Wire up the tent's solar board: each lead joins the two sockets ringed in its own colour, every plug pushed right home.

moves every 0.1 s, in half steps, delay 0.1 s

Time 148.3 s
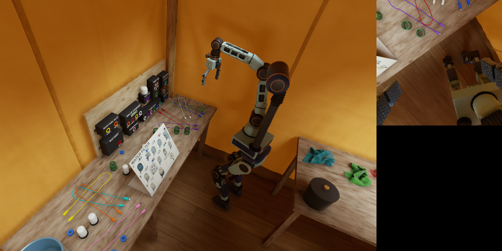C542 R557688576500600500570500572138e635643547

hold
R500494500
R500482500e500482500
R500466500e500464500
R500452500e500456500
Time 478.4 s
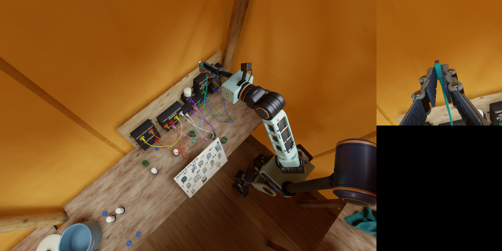C566 R510635371434520573574500567012e600691291

hold
hold
hold
hold
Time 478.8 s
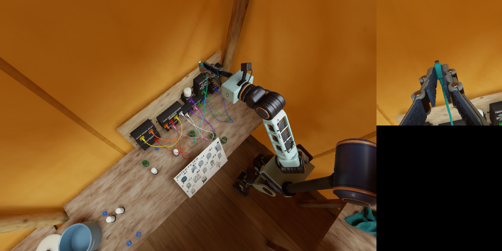C566 R510635371434520573574500567012e600691291

R513508521496500498500
R531516546494500494500
R549522571489500491500
R558528586487500489500
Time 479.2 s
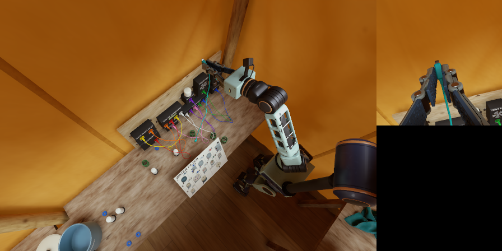C566 R514637378435524572574500567012e601690292

R563532594487500489500
R565534594487500489500e518478551
R573534593485500487500e518480559
R576534591485500487500e522480561
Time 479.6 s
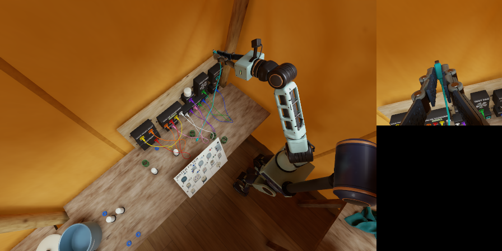C566 R527644398437537569574500567012e606684301

R584532584487500487500e526480556
R587532576487500489500e528484552
R593532568487500489500e529486548
R599532563487502489500
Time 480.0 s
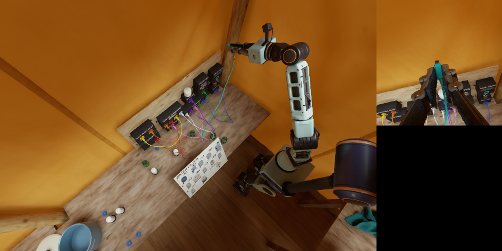C566 R546651416441549564574501568012e611680314

R602532557487502489500
R606532551487500489500
R607530547489500489500
R609530543489500489500e527496542
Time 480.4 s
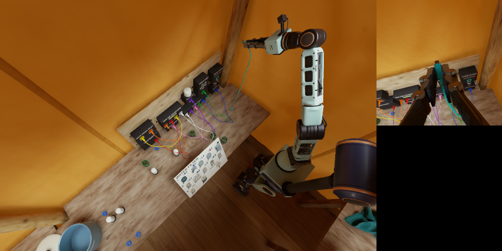C566 R568658429445559559573501568012e619677323

R609532541487502489500e521500549
R609534543487502489500e522504557
R605540545489500489500e522508555
R601550545489500491500e518510551
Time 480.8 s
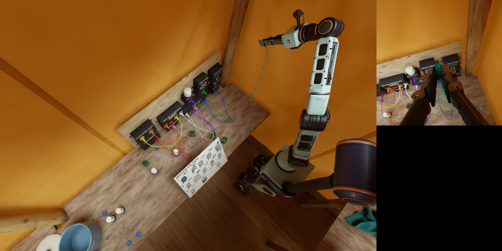C566 R592665438450568554574500568012e625677334

R590566548489502491500
R578580549491502491500
R557594546493500492500
R541602543496500494500e484506507
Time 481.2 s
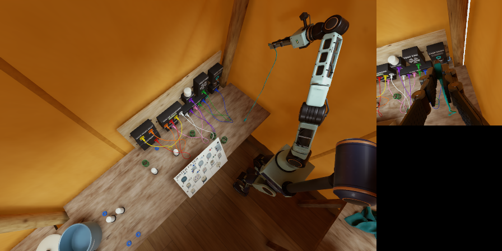C566 R610681448454574549574500568012e628679343

R521608541496502494500e474508504
R507614540e472512504
R500614536498502496500e472514508
R498616534498500496500e471516514
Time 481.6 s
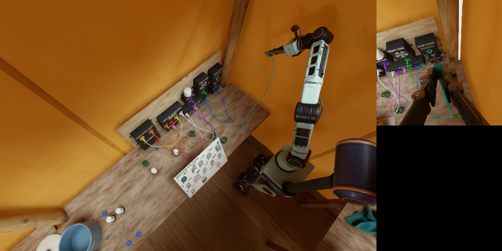C566 R614705457456577547574501568012e624680345

R496616534498500496500e471518522
R494614534498502496500e472522526
R488614533496502496500e470526530
R480612529496500496500e468528530
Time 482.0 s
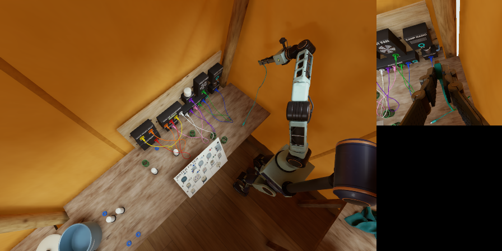C566 R613730465458579545574501567012e618685349

R468612526498500496500e466530526
R457610523e463532523
R447604518498500498500e461534521
R439600514498500496500e459536519
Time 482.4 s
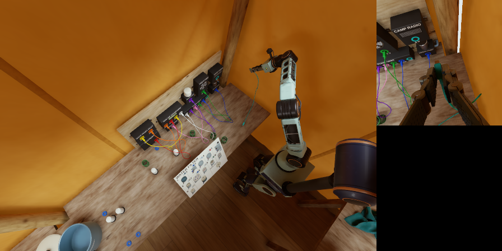C566 R605755471459580544574500568012e611691355

R431596511e457538513
R424592507500500498500e457540509
R420588506498500498500e457542509
R418586506e457544509
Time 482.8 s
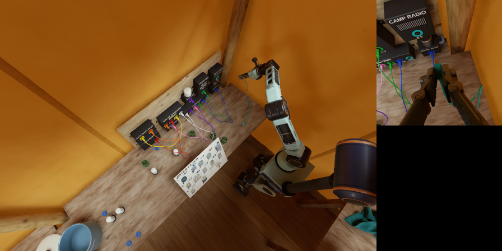C566 R589776473461582542574500568012e601700359

R418584508
R417580512500500498500
R421570523
R426558535498500500500
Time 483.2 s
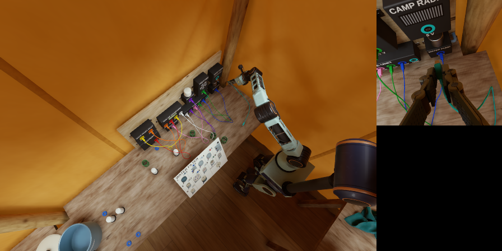C566 R571794475462583541574500568012e593710362

R445538540e486558533
R462520537
R482506523
hold
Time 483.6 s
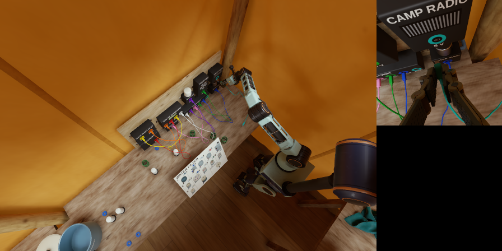C566 R560802483462584540574501568012e589723369

hold
hold
hold
R497498510
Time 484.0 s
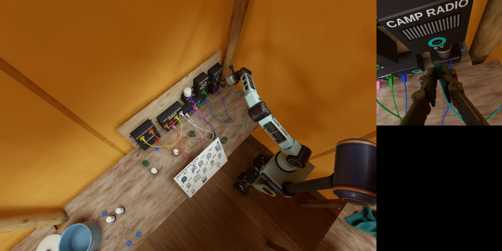C566 R560802483462583541574501568012e589723370

R492498523502502500500
R490498527
R490496525
R491498521
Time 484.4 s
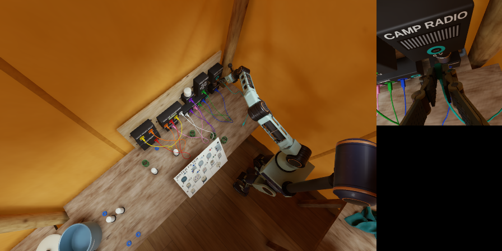C566 R558801487463583541574500567012e590726372

R489500517
R487500513
R489500511
R491500511
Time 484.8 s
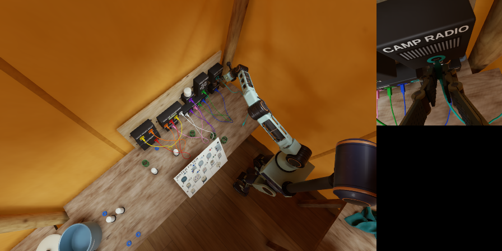C566 R555801491463583541574500567012e591730376

R489500513
R487500515
R485500517
R485500517
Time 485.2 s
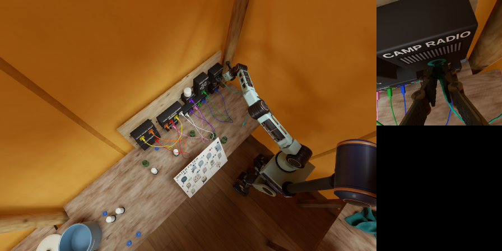C566 R554801492463584540574500567012e593732378

hold
hold
R494500506
R500498500504500502523
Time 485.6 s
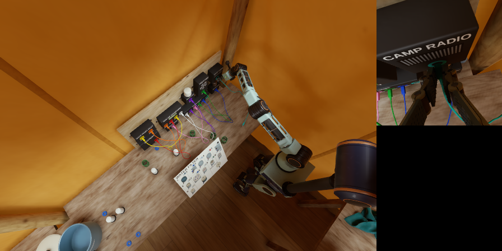C566 R554801492463584540574500567012e593733379

R500498500
R500498500
hold
hold
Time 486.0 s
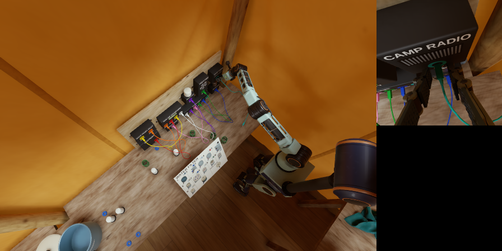C566 R554801492463583542574500567035e592731378

hold
R502498496
R511486485
R522474468500498500500e488464469
R542482437500492500500e489440451
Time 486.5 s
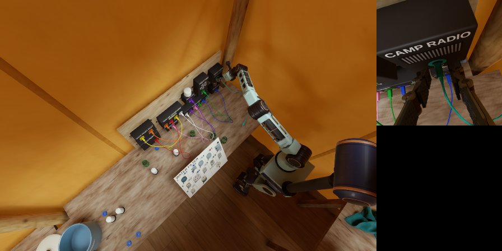C566 R555800491463583542574500567035e592729376

R558504412500482500500e498424444
R567518397498466500500e519426461
R569526395498452498500e535440484
R567534397496440498500e542458505
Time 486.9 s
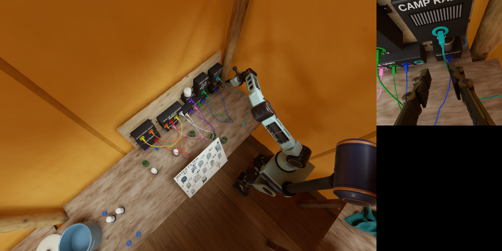C566 R567799474457582537564499577035e592714366

R565538397496430498500e544476523
R566544405498426498500e541498537
R564554409498424498500
R562562417496422498500
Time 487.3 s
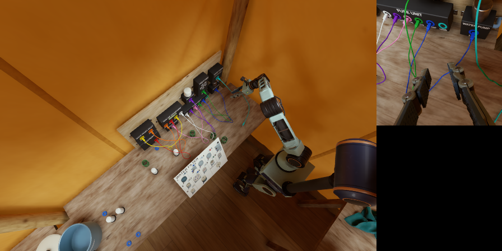C566 R581807452445583513521499598035e601708369

R563568423496424498500
R565578425498424498500e512554551
R563584427500426498500
R561588430500430498500
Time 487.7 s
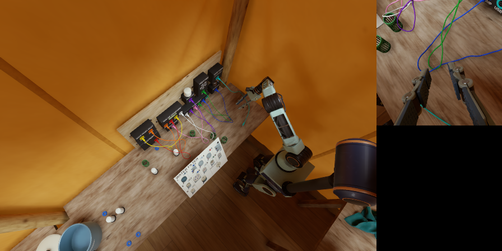C566 R594822435448583482465499594035e606716379

R560588434498438498500
R552584442498450498500
R543580453500464500500e530522528
R530570468502478500500e548506529
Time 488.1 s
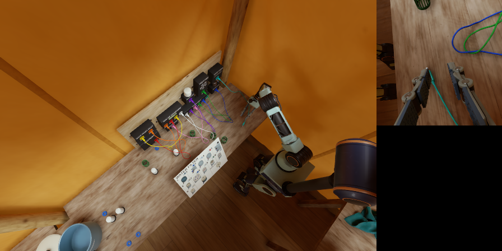C566 R607841421462584460427500569035e607727387

R515552487e540506523
R504530496e517506511
hold
hold
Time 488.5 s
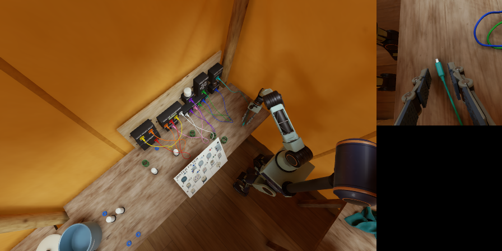C566 R611853417466584457421499561035e615729392

hold
R484506495500498500500e502498500
R471512490498494498500e504498502
R477514488e506498502
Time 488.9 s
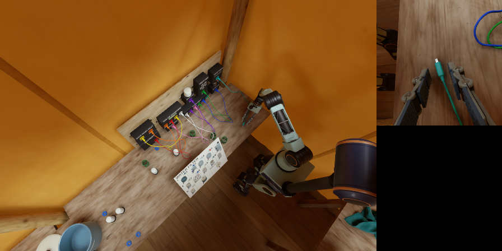C566 R610853416467584457421500561035e615729392

R487516491e508500503
R496512494e510500503
R498506498e512498505
R496502502e512496503
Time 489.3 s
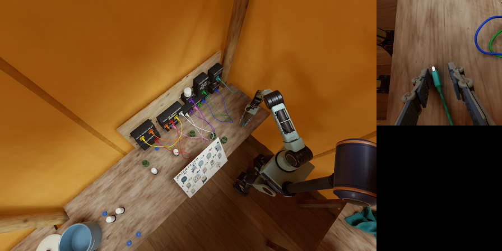C566 R606856414469584456419501559035e617729392

R492498505e510496503
R492496507e510494501
R492494507e510494501
R492494507
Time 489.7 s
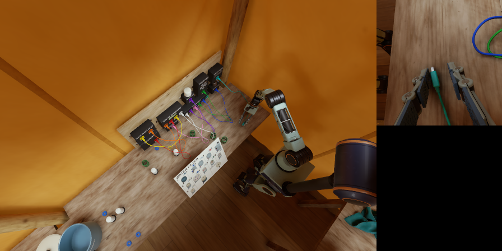C566 R605856415469584456419501559035e619728393

R490494507
R488494507
R490496507
R496494506
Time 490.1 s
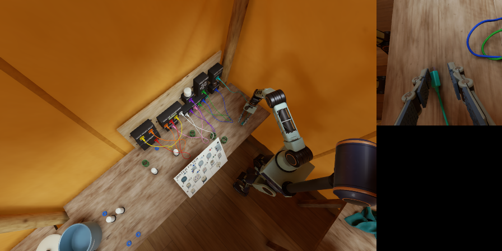C566 R603855416469584456419501559035e619728393

R504492506
R518490505500498502500
R526492502500494502500
R518496499
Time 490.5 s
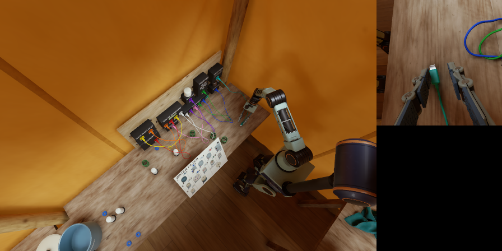C566 R604853418468584456419500559035e620727393

R506500500
hold
hold
R500500500500500500490
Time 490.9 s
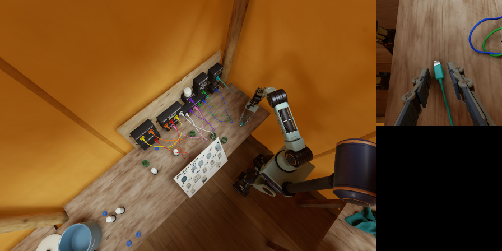C566 R607853418469584455418500557035e621727394

R502504498500502500500
R502508496e508498501
R502510494500502500500e512498503
R502508496500504500500e514496503
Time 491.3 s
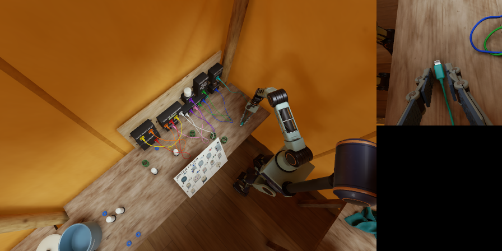C566 R607854417469584455418500558025e622727394

R502510498e510500503
R502510500e504506504
R500512500e500508504
R500512500e500508504
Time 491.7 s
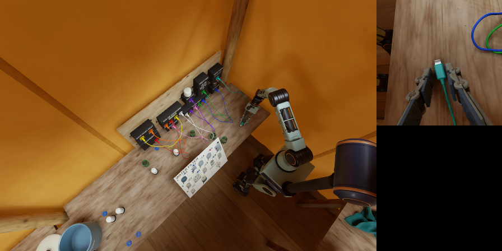C566 R607856417468584456419500559025e624728395

R500512500e500508502
R500512500e502506502
R500512500e506506504
R500500500
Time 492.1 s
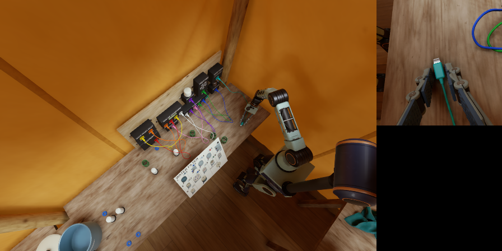C566 R607858417468584456419500559025e624730396

hold
hold
hold
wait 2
R500500500500500500475
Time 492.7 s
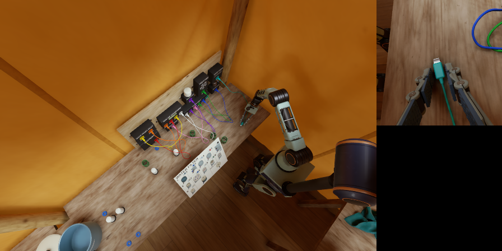C566 R607858417468584456419500559025e625729396

hold
hold
hold
hold
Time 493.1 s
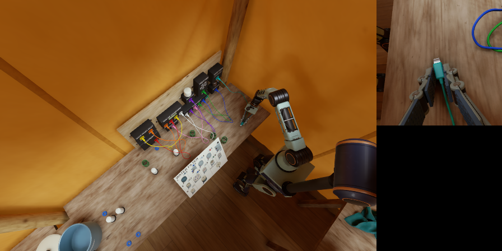C566 R607858417468584456419500559016e625729396

hold
hold
hold
R500476500
R498452502500502500500e495464482
